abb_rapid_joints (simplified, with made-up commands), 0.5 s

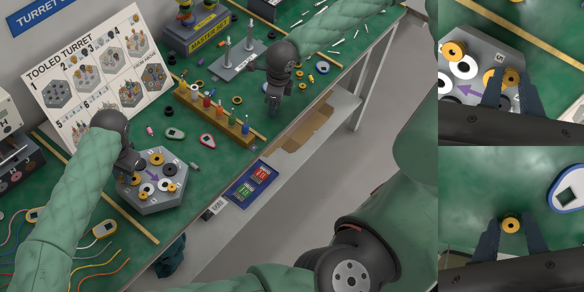R joints 104 48 -112 129 -90 75 -134, 586 -153 19, 0 0 -100, 55 -84 0, 32. L joints 115 65 -117 121 96 -81 164, 644 351 81, 0 0 -100, 93 36 0, 22. Torso joints 451. Base. Camera -23 643 1198, 42 -40 -82, -67 -74 2
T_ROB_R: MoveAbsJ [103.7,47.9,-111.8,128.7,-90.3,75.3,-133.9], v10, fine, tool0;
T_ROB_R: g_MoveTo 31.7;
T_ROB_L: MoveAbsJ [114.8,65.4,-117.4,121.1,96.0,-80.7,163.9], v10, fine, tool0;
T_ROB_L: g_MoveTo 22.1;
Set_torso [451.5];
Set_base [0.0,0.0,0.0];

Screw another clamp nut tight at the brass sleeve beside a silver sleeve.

T_ROB_R: MoveAbsJ [103.8,47.9,-111.7,128.7,-90.3,75.3,-133.9], v10, fine, tool0;
T_ROB_L: MoveAbsJ [113.7,65.6,-116.1,121.1,95.7,-81.3,102.7], v20, fine, tool0;
T_ROB_L: g_MoveTo 0.0;
Set_base [0.1,0.0,0.0];
